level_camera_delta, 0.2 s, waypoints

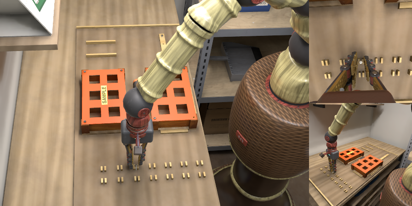R 4 1162 768, 0 100 0, 99 0 10, 17. Base. Camera 1208, 4 75 66, 100 -5 0

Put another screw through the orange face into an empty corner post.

R500489497 B500500500
